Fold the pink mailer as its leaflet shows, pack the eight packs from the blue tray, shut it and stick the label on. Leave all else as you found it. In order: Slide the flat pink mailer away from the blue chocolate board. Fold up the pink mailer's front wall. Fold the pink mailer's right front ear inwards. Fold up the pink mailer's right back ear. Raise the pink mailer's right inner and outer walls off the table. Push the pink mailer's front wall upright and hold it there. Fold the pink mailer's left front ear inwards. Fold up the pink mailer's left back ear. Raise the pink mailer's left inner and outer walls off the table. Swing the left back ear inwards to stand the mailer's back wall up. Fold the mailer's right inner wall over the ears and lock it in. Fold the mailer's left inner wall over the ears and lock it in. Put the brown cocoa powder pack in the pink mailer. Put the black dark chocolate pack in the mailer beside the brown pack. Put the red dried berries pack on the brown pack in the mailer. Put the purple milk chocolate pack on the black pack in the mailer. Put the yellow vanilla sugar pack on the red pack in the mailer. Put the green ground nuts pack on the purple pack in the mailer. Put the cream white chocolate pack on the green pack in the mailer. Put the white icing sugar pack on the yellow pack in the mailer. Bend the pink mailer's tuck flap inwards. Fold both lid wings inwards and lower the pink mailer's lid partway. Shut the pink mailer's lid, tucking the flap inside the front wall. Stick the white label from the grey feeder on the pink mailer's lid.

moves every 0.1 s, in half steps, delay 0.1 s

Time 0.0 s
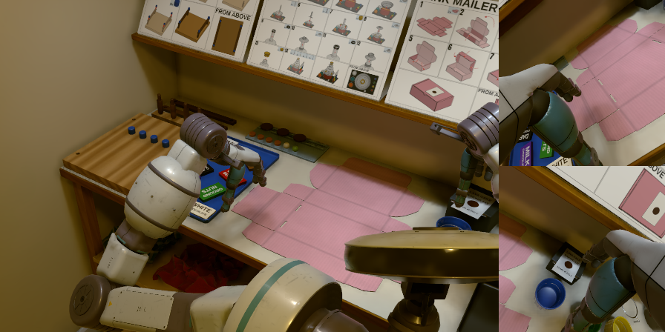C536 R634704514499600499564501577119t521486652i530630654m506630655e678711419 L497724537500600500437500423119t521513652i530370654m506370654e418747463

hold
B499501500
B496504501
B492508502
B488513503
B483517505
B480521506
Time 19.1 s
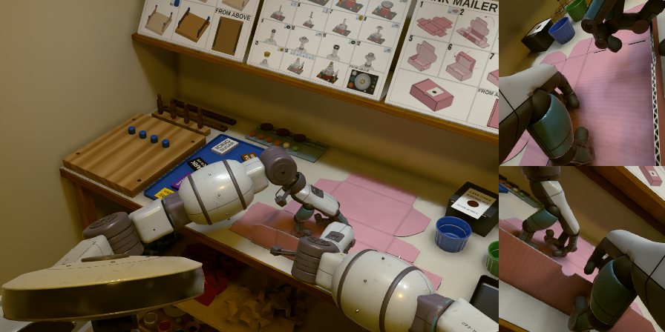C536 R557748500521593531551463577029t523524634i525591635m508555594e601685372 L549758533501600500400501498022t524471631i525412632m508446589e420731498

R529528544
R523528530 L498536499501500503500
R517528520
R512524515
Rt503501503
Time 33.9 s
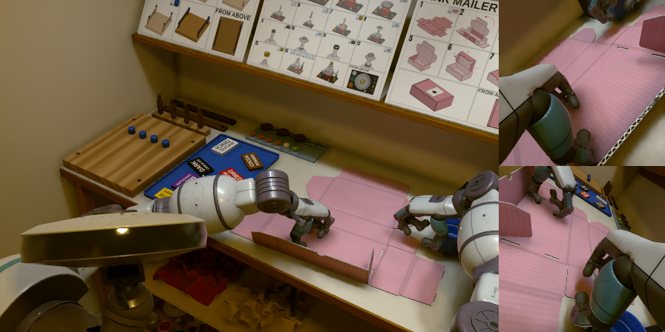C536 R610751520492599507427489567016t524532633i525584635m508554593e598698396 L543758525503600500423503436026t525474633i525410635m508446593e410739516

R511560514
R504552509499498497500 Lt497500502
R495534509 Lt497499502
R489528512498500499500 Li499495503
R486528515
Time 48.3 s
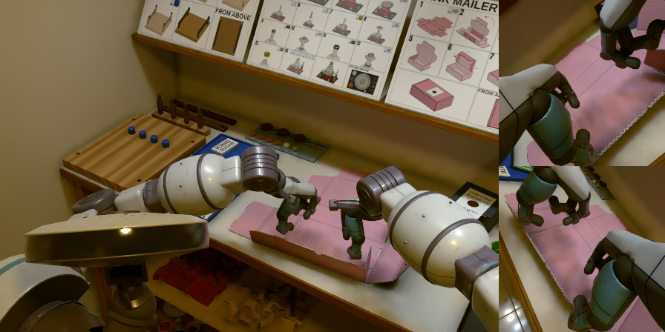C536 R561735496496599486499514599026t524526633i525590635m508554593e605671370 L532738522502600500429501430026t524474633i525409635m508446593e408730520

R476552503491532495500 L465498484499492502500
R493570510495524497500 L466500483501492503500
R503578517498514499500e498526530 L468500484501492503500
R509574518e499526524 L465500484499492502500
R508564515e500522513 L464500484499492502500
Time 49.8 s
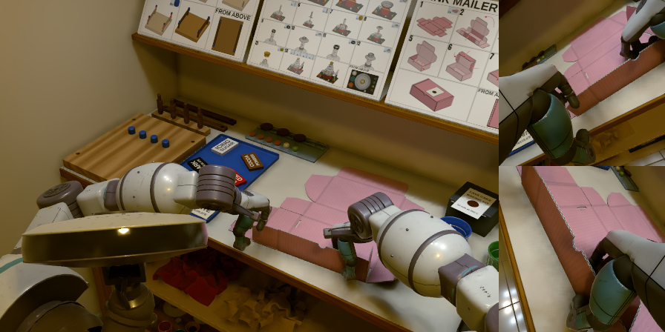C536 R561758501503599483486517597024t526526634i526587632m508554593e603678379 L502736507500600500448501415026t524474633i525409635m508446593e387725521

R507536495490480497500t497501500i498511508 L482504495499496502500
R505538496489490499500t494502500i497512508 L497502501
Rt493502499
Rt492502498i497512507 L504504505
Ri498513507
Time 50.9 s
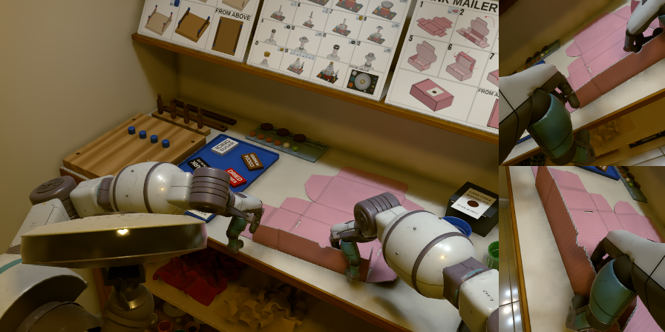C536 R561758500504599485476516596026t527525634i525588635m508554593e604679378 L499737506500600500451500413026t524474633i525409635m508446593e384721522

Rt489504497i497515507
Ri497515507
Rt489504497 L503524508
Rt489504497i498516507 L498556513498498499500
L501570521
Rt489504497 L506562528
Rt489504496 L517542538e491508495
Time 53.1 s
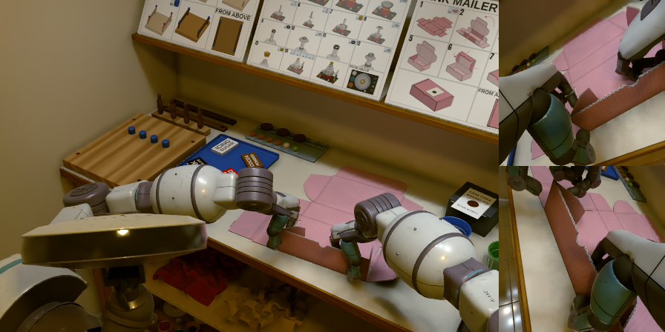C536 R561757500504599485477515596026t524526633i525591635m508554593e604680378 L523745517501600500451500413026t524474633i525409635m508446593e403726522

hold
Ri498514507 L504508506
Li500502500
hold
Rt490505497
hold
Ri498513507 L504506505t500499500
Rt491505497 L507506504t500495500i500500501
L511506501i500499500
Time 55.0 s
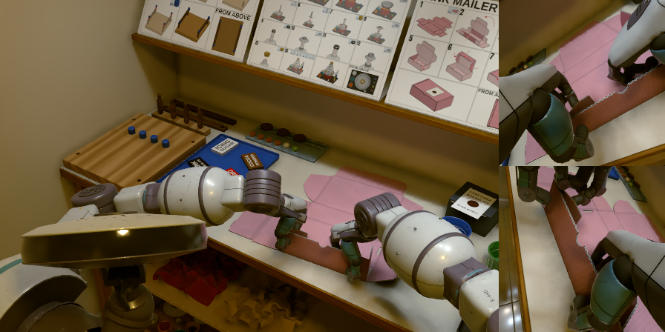C536 R561757500504599485476516596026t524526633i525591635m508554593e604680378 L527745515501600500451500413019t524467633i525410635m508446593e408726521

Lt500499500
hold
hold
Rt493505497 Lt500499500
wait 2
Lt500503499i500502499
Lt500498498i501507498m500500498
Lt501492497i502512496m500501496
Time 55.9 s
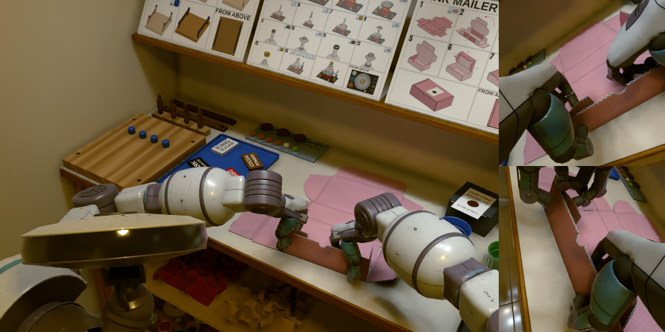C536 R561757500504599485476516596026t524526633i525591635m508554593e604680378 L528745515501600500451500413017t524465633i525410635m508446593e408727521

Lt501488496i502514495
Rt494505496 Lt501491497m500500496
Ri499511507 Lt501492498i501508498m500500496
Lt501494499i501506499m500500496
Lt500496500i500504501m500500496
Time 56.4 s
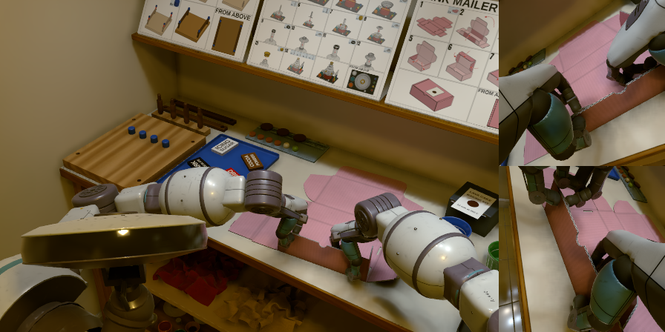C536 R561757500504599485476515596026t525526633i525591635m508554593e604680378 L528745515500600500451500413000t525454629i527425630m508446587e408727521

Lt500495500i500504501m500500496
Lt500494498i501505499m500500496
Lt501493497i501506497m500499497
Lt501492496i501507497
Lt501489496i502510497m500498498
Li502509497
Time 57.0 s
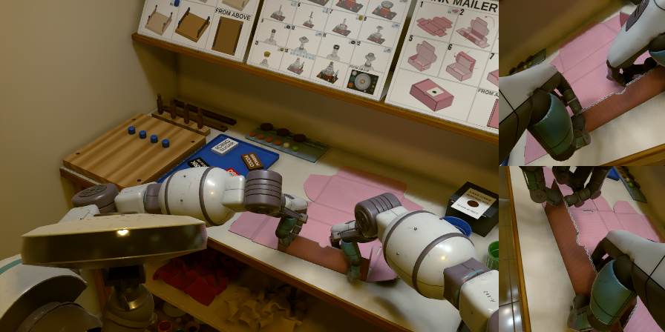C536 R561757500504599485476515596026t525526633i525591635m508554593e604680378 L528745515501600500451500413000t525452630i527427632m509446580e408726521

Ri499510507 L504508509t501495498i501504498m500500499
L506510510t500500499i500500499m500501501
Rt495504496 Lt500501499i500499499
L507510513t500501499
Rt495504497 L507508513i499498500
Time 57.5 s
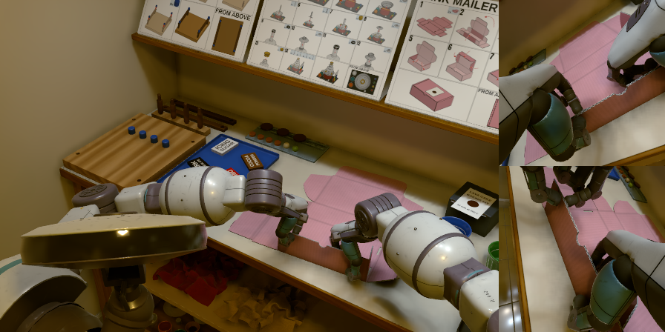C536 R561757500504599485476515596026t525526633i525591635m508554593e604680378 L528745515501600500451500413000t525453631i528427633m509445579e408726521

L507506513t500500499i499498500
L507492513t500504500i499494500m500500502e503484504
L507474513t499509500i498489501m500501507
Ri499510507 L505462516500502500500t499510501i498488502m500500507
L504464518499508502500t499509502i498490502m500500508
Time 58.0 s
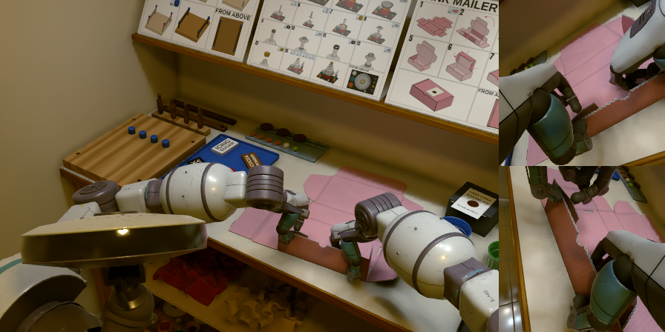C536 R561757500504599485476516596026t525526633i525590635m508554593e604680378 L529742517501600500451500413008t525461631i526419633m509446582e409724522

L499476529500518500500t500504502i500499501m500500506
L493490544501528498500t500500501i500504500m500500505
Rt494504497 L487500552501534498500i501505500
Ri499509507 L486504554498538499500
L488506554499540497500e444494500
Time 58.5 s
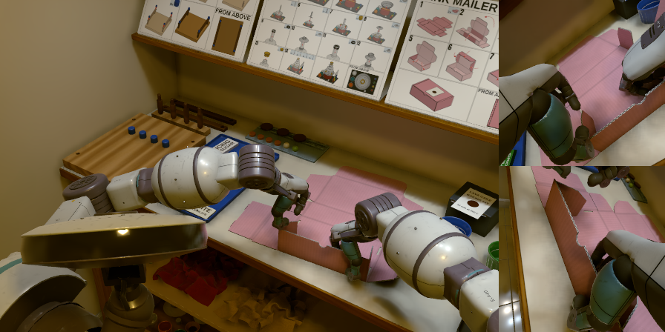C536 R561757500504599485476516596026t525526633i525590635m508554593e604680378 L527735524501600501436501424017t524468633i525415635m509446592e402720523

L487506556499538497500
L487506556499538497500
L490508555499540497500
L492512554500540496500
L497514555500538496500
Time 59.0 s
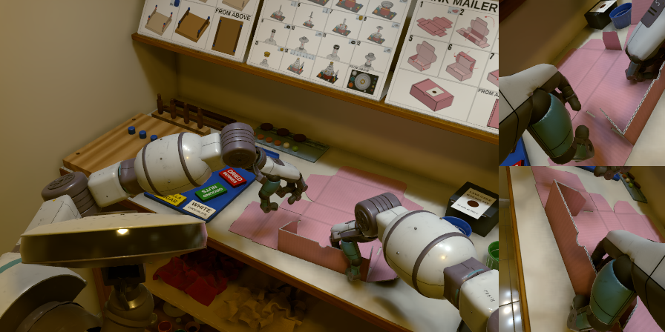C536 R561757500504599485476515596026t525526633i525590635m508554593e604679378 L523735536502600501414502449017t524468633i526416635m508446592e391719523

L503520555499538497500
L510526555499538497500
L515530555500538496500
L515532555500538496500
L517534554500538496500
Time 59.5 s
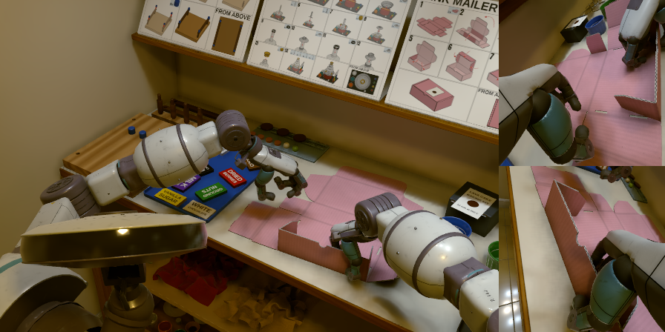C536 R561757500504599485476515596026t525526633i525590635m508554593e604679378 L523738549505600500402505483017t524468633i526416635m508446592e391722523

L517534554499538497500
L517532554499538497500
Rt494505497 L516532556499538497500
L515542546499532497500e550496499
L512554533501522498500
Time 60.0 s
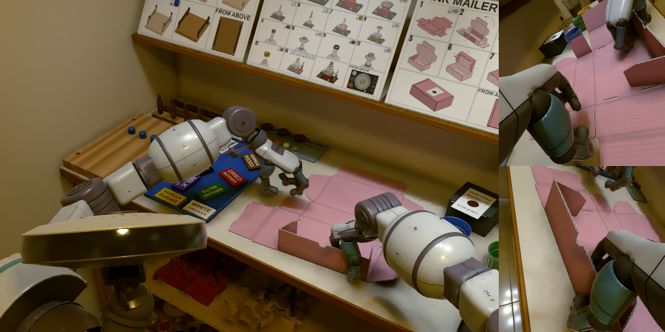C536 R561757500504599485476515596026t525526633i525590635m508554593e604679378 L527745562508600498402509519017t524468633i526416635m508446592e405723522

L510560521
L509558509500504500500
L511542501
L515522497
L518508496
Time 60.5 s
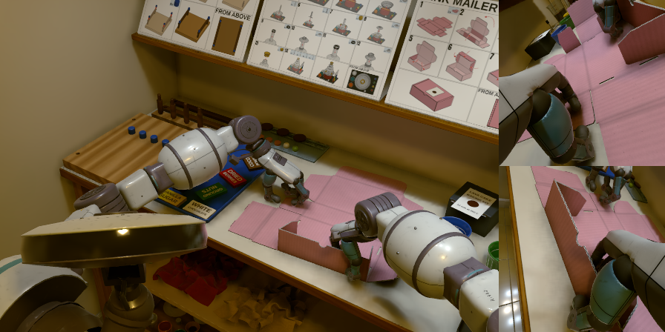C536 R561757500504599485476516596026t525526633i525590635m508554593e604680378 L529758567510599496406511533017t524468633i526416635m508446592e411727521

L520508497
L517510497
Lt501496499
Ri499510507 Lt501494499
hold
Lt501493498
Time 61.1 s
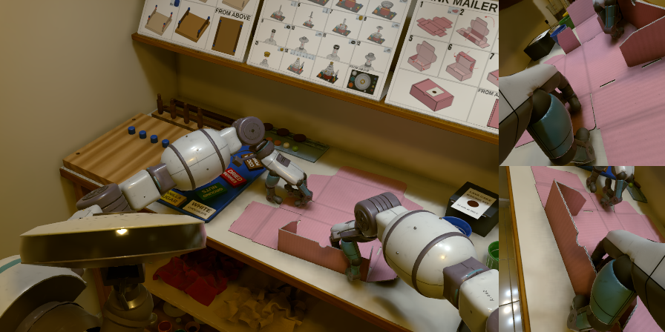C536 R561757500504599485476516596026t525526633i525590635m508554593e604680378 L531757566510599497406510533020t524472634i526416635m508446592e412727521

L511504501499498497500t501492498
L508492502496498494500
L508480502496500491500t501491497
L509474500495500488500t502490496
L514470498494500486500t502490496
L521470495493500483500t502490496
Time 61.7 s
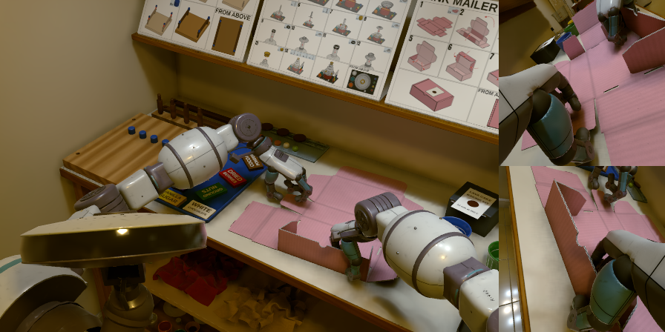C536 R561757500504599485476516596026t525526633i525590635m508554593e604680378 L531752566516599495407517533019t523471634i526416635m508446592e410727521

L527470491491500482500t502490497e495506497
L528476490491498482500
L508492502495498488500
L476514521499500497500t501498501
Ri499510507 L463536528500500504500t500501502
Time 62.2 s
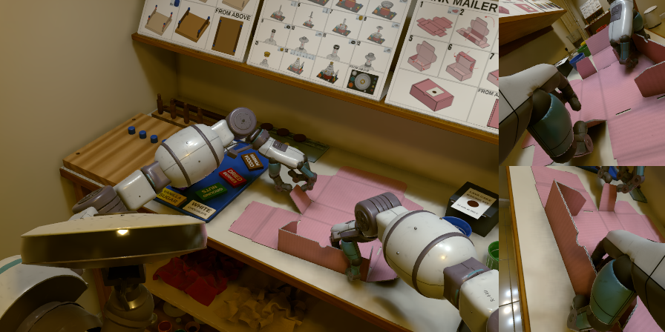C536 R561757500504599485476515596026t525526633i525590635m508554593e604680378 L535743564530595490410531531009t525461630i526416635m508446592e409729521

L473554522501500507500t499506503
L492560512503500508500t499507502
L506554505502500510500
L522534496501500507500
L538514488e521498498
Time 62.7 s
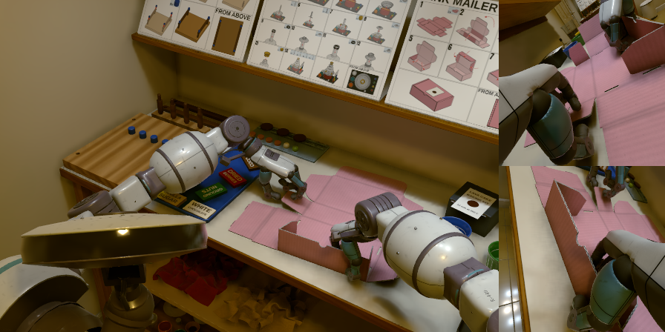C536 R561757500504599485476516596026t525526633i525590635m508554593e604680378 L529754567524597491409526532015t525467633i526416635m508446592e407732520

L546490490498500495500e521496498
L541466499495500484500e521498499
L540458500493500483500e519498498
L547462492496500487500
L557474482497500492500
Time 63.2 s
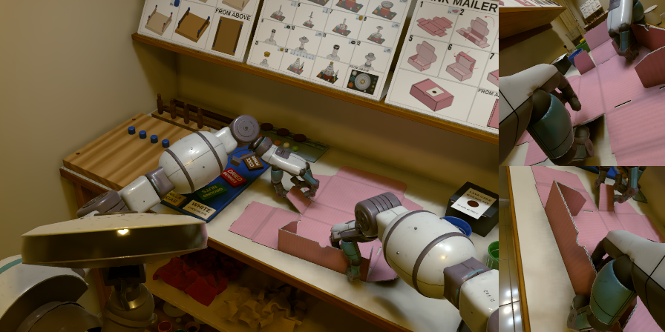C536 R561757500504599485476516596026t525526633i525590635m508554593e604680378 L539749564531594489411533531016t524468633i526416635m508446592e413731519

L559486476t499500500
L561502473
L561518473
L558534476
L549546480e524514488
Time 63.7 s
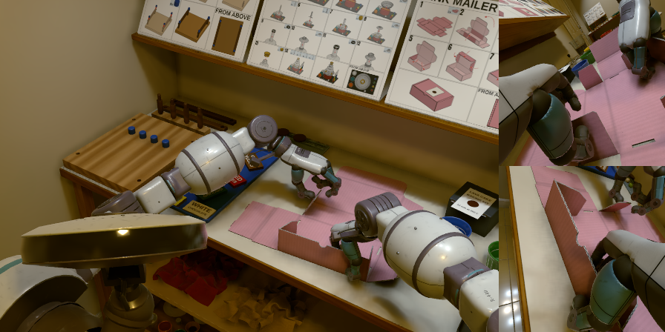C536 R561757500504599485476516596026t525526633i525590635m508554593e604680378 L554744557535593488412537531017t524468633i526416635m508446592e423731518

L536548487e514514489
L523544494e510516489
L513532500e505514491
Lt501500501e499506497
hold
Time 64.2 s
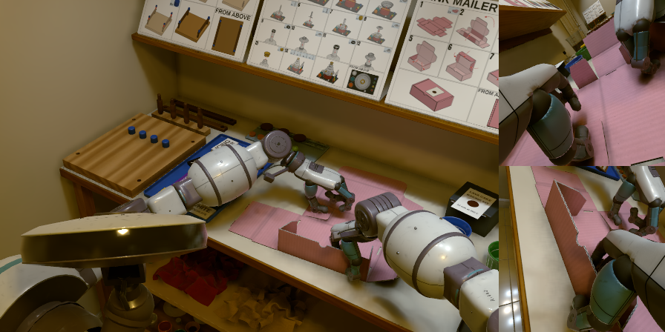C536 R561757500504599485476516596026t525526633i525590635m508554593e604679378 L562753552535593488412537531016t524468633i526416635m508446592e428734515

L504514506498500499500
hold
L495500509498498499500
L484480514
L471466521498498499500
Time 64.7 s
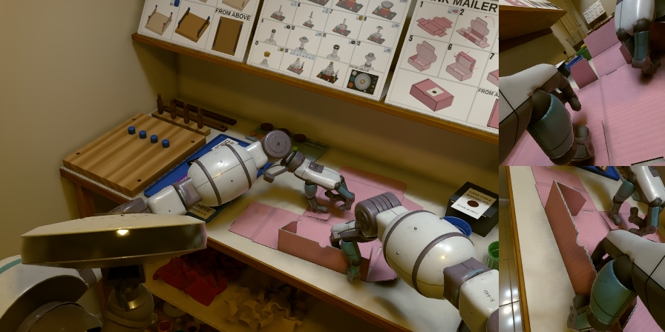C536 R561757500504599485476515596026t525526633i525590635m508554593e604680378 L562753553535593488412537531016t524468634i526416635m508446592e427734516

L465464525
L468462524t500500499
L475456523
L476454512501500503500e479470514
L466458501502502505500e466470514
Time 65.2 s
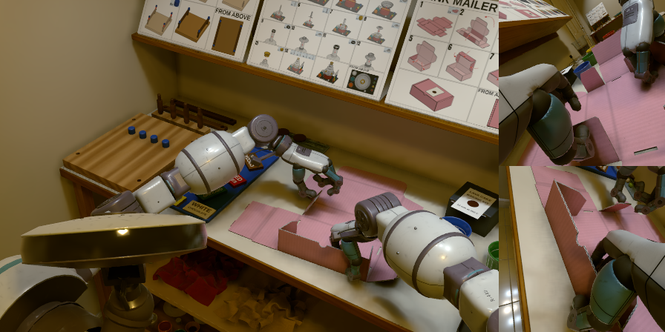C536 R561757500504599485476516596026t525526633i525590635m508554593e604680378 L553740557536593488412538530016t524468633i526416635m508446592e421730518

L446474488502504510500
L424494481503504513500
Ri499511507 L411510477503506515500
L407512475504506518500
L409512476504508518500e421490505
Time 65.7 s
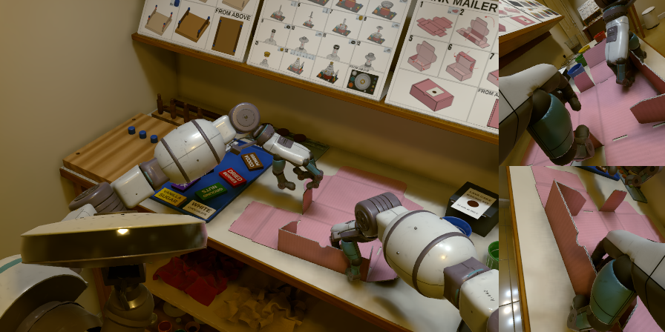C536 R561757500504599485476516596026t525526633i525590635m508554593e604679378 L535734553527596491410529533016t524468633i526416635m508446592e405726521

L409512476503508517500e422486503
L412520487502506514500
L418534498502504514500
L426552514501504512500
L434564527500502509500
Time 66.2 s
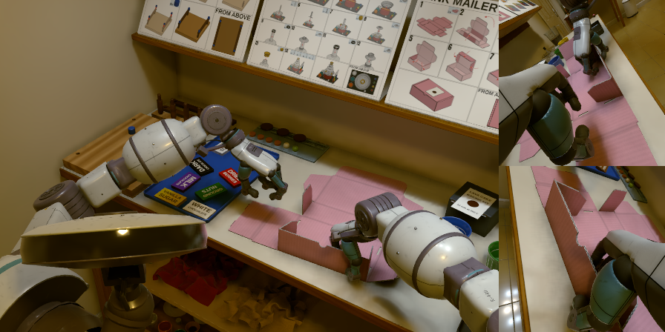C536 R561757500504599485476515596026t525526633i525590635m508554593e604680378 L512736547515599495409516538016t524468633i526416635m508446592e385725521

L450574531
L470576523498500504500
L489570512e487518491
L498558508e491508495
L504538505e499508497
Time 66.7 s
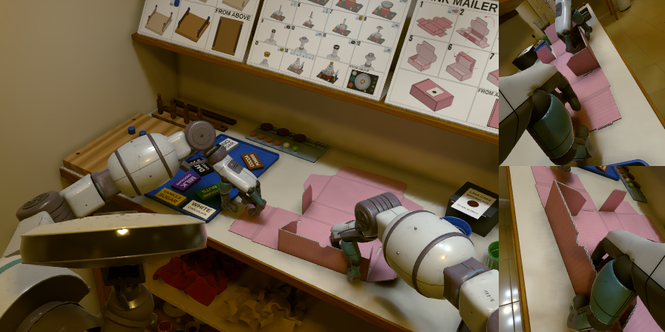C536 R561757500504599485476515596026t525526633i525590635m508554593e604680378 L498752551510599496409511539016t524468633i526416635m508446592e375730518

L512522499
L517508497
L517508497
L514508498
Lt499499500
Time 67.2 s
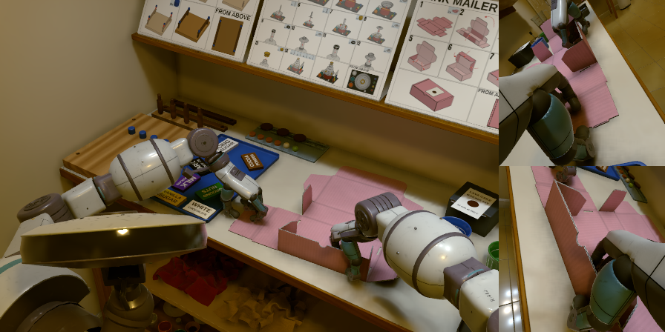C536 R561757500504599485476516596026t525526633i525590635m508554593e604680378 L499758551510599496409510539018t525469633i526416635m508446592e376731517

L511510501
Lt499498499
Lt499497499
L510502503498500499500
L510492503496500494500t499496499
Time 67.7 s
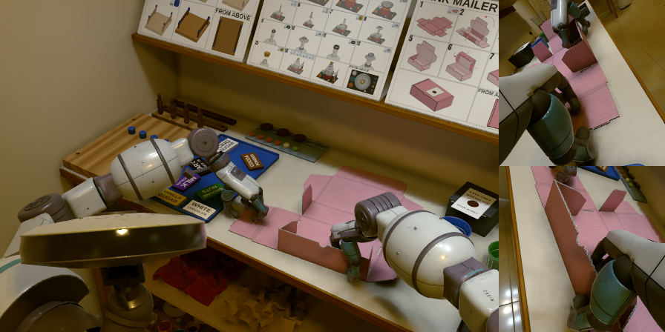C536 R561757500504599485476516596026t525526633i525590635m508554593e604680378 L500757550509599496409510539019t524470634i526416635m508446592e376731517

L511480501494502490500t499495498
L512476499493502487500t499494497
L517472497494500486500t499493497
L521470495492500485500
L526470493491500482500t499492497
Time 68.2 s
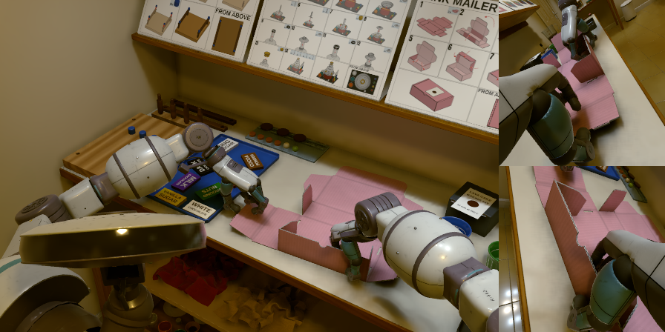C536 R561757500504599485476516596026t525526633i525590635m508554593e604680378 L501750550520598492410521538020t524471634i526416635m508446592e375732517

L530476490491502482500t500492497
L513490502493502487500t500492497
L481510519496500498500t500493498e481496497
L466534527500500504500t500498500
L473550522503500508500t500503502
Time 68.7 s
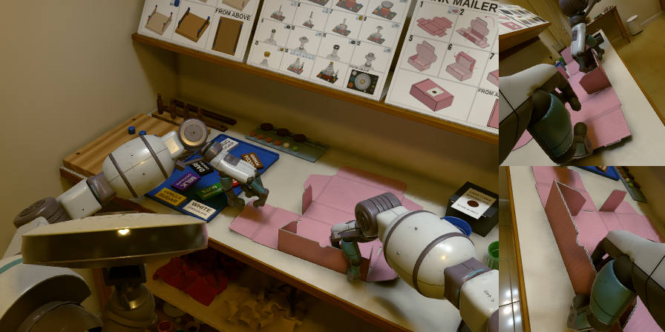C536 R561757500504599485476515596026t525526633i525591635m508554593e604680378 L501745550528595488413530538011t524463631i526416635m508446592e373734516

L492558512503500508500t500505502
L507552504503500508500t500504502
L523534494503500508500
L539512486
L547484488498500499500
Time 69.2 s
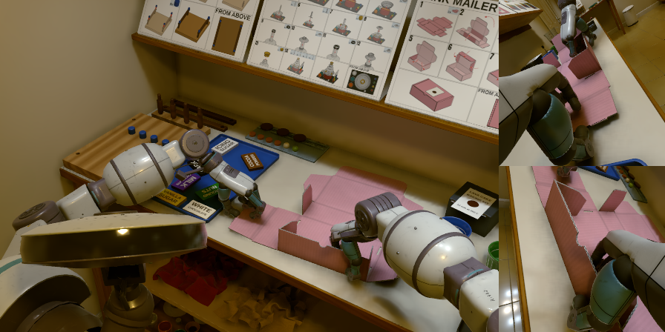C536 R561757500504599485476516596026t525526633i525590635m508554593e604680378 L500756550522597491411524538018t524469634i526416635m508446592e373736515

L553462489496500494500e532490512
L556446491496502491500t500494496e536484514
L556440491496502491500t501491494
Rt497505497 L558450487496500491500t500490494
L556456486496500491500t499492496
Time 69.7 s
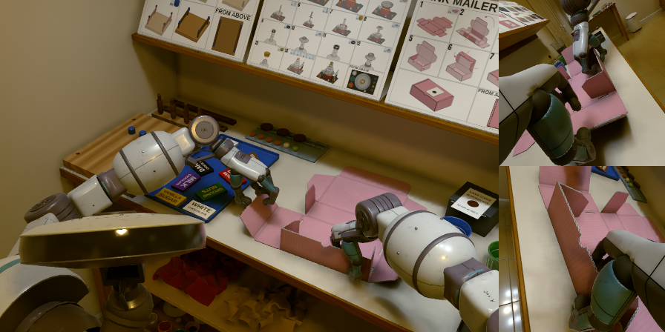C536 R562757500504599485476515596025t523526633i525590635m508554593e604680378 L510741548527596488412529538019t525470633i526416635m508446592e380732518

L553454484494500490500t499494497
L556458479494500490500
Rt498504498 L560468475496500491500t500499499e534496504
L564476472496500491500t500500501
L566486473496500491500t500501502
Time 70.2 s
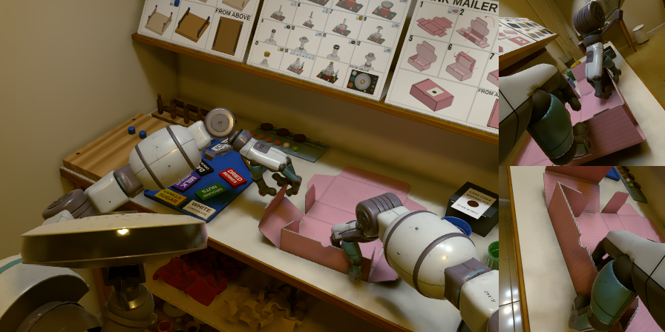C536 R562757500504599485475515596025t523526633i525590635m508554593e604680378 L525729541534593485415537537013t524464630i526416635m508446592e391731520

Rt498504498 L567498469496500491500t500502503
Rt499504498 L569510470496498491500t500503503
L566522471496498491500e535520493
L550522481t500503502
L523516494499500497500
